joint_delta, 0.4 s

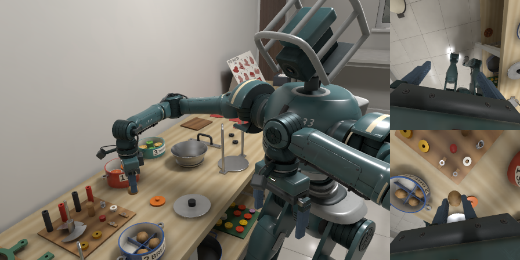R joints 72 64 -70 99 -97 95 46, 459 -350 930, 0 0 -100, -22 -98 0, 31. L joints 103 49 -79 130 -70 100 -97, 314 161 1061, 0 0 -100, 0 -100 0, 110. Torso joints 380. Base. Camera 755 545 1526, -48 -78 -40, -84 55 -5

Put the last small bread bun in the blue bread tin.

R503392489445470503589499 B500500500
